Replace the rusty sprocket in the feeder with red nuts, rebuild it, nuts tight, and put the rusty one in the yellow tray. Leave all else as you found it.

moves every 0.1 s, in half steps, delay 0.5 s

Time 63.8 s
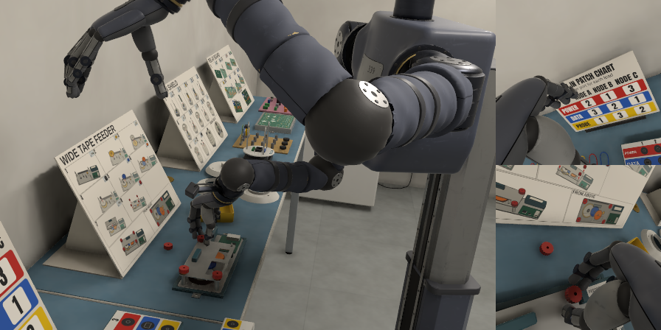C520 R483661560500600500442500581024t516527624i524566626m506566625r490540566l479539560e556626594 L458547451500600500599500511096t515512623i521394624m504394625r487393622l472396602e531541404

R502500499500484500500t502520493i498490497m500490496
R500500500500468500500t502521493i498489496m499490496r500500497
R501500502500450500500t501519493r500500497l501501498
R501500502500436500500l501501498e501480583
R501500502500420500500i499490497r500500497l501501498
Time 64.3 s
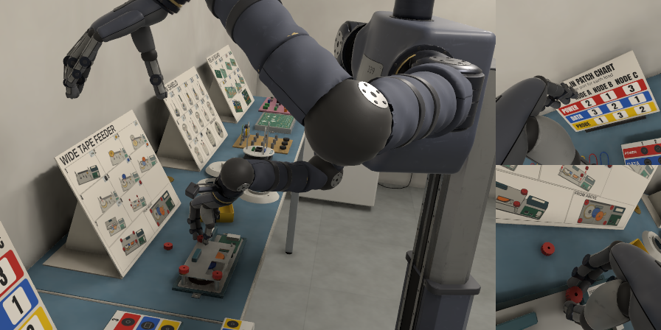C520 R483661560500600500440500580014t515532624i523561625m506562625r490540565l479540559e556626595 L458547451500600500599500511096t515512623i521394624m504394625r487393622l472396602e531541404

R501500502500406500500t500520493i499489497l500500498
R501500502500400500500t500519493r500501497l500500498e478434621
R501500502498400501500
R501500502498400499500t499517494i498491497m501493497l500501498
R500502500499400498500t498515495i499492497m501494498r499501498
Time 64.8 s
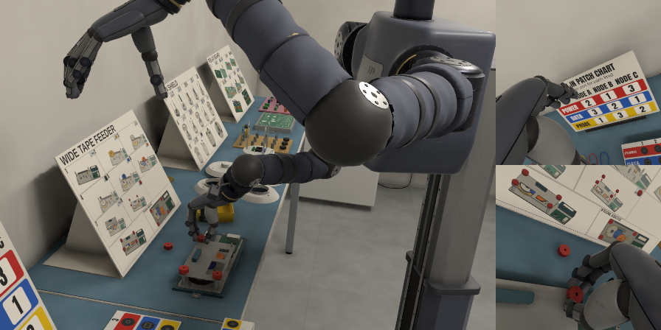C520 R483661560500600501408500539013t516533624i523561625m505561625r490540560l479540555e557622613 L458547450500600500599500511096t515512623i521394624m504394625r487393622l472396602e531541404

R500502500499406498500t498513496i499493497m501494498l500501498
R501500502498412499500t499512496i499494498m500495498r500501499
R501500502498416499500i499495498r500502499
R500500500498420501500e426436509
R498500501500424500500t501513496i499494498m500494497e422440497
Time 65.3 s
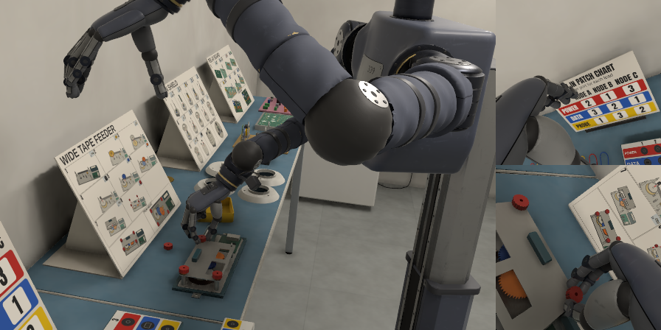C520 R483661560500600501414501448013t515533624i524560625m506561625r490541557l479541552e547602640 L458547451500600500599500511096t515512623i521394624m504394625r487393622l472396602e531541404

R497500503499424498500t502515495i499493498m500493497
R498500501499424498500t502517495i498492498m500492497
R500500500500418500500t501518494i498491497m499491497
R500500500500408500500
R499500498499402498500t500517495
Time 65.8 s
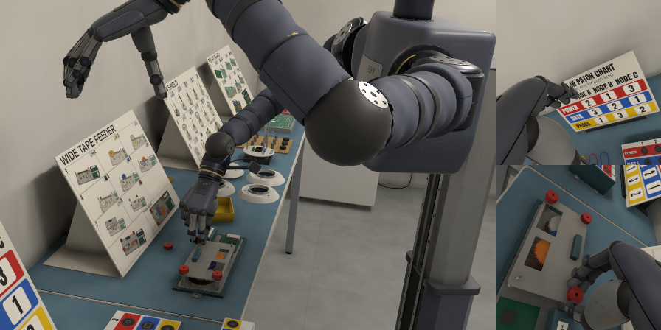C520 R483661561499600501476501403014t514532624i524560625m506562625r490543556l478542551e527583646 L458547451500600500599500511096t515512623i521394624m504394625r487393622l472396602e531541404

R499500498499400498500t500515495m500492497e439506432
R499500498500398500500
R499500498500398500500t500514496i499493498m500494498
R499500498500400500500t499513496i499494498
R501500498501400502500t499512496m500495498e454490432
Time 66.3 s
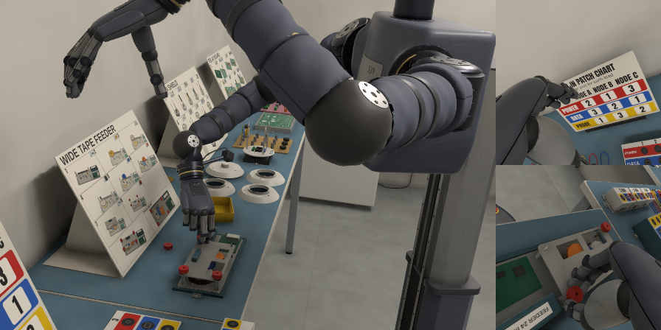C520 R483661561500600500554500416013t516533624i524560625m506561625r490543556l478542551e515585634 L458547451500600500599500511096t515512623i521394624m504394625r487393622l472396602e531541404

R501500498502400501500t499511497
R501500498502400501500t499510497i499495498m500496498
R501500498500422500500
R501500498500462500500
Rt499511497m500495498
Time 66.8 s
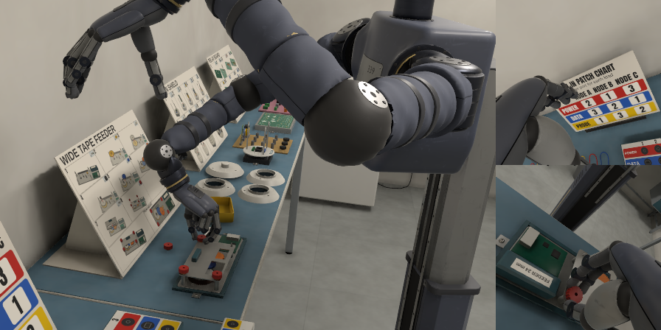C520 R483660561500600499600500496013t515532624i524560625m506561625r490543556l478542551e501584616 L457547451500600500599500511096t515512623i521394624m504394625r487393622l472396602e531541404

Rt499513496i498493498m500494498
Rt499514495
Rt500507498i499497499m500497499
R500500500500504500500t501500500i501500500m500500499
R500500500500514500500t500498500i501501500m500502500
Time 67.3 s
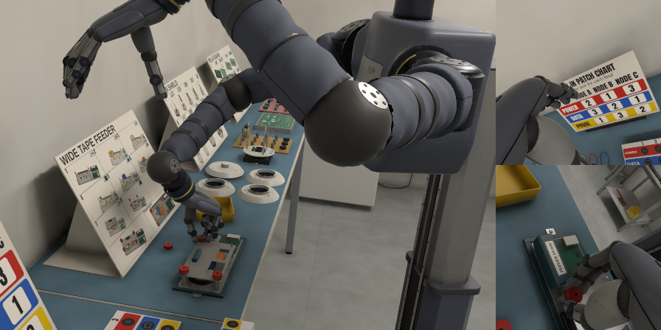C520 R483660560501600500587500548014t515532624i524561625m506561625r490543556l478542551e496583607 L458547450500600500599500511096t515512623i521394624m504394625r487393622l472396602e531541404

R500500500501530502500t500497500i500503500m500503500
R500500500500552500500t500496500i500504500m500504500
R500502500500576500500i500504500e519506538
R501500502500592500500r500499501l500500501
R501500502500600500500i499501500m500501500r500498504l500499504
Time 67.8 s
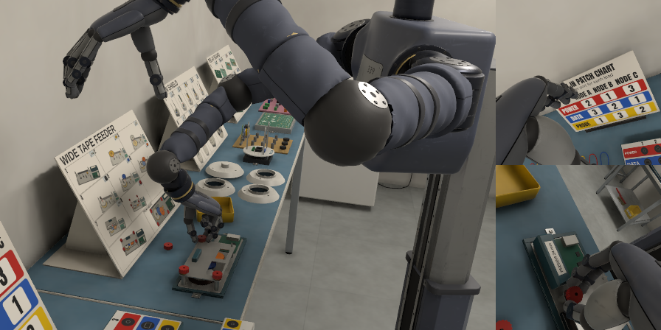C520 R483660560501600500590500544016t515531624i525562625m506563625r490543556l478542551e497583608 L458547450500600500599500511096t515512623i521394624m504394625r487393622l472396602e531541404

R502500501498604501500t500499500i499501500l500499503e548504574
R502500501498606501500r500497504l501498505
R501500502500606500500r500498503
R502500501500606500500r500498503l501499504
R502500501499602502500r500500502l500500502e559484569
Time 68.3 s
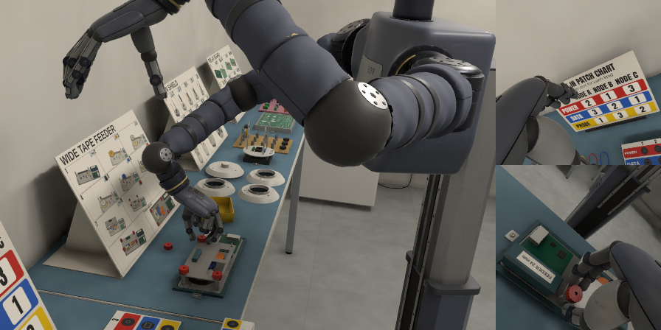C520 R482661560500600500596500473024t515527624i525566625m506567625r490542557l478541552e503585619 L457547450500600500599500511096t515512623i521394624m504394625r487393622l472396602e531541404

R502500501499594502500r500500502l500500502
R502500499501588502500
R503500497500584500500r500500502e554510530
R503500497498580501500e571540517
R503500497498580501500e584564501
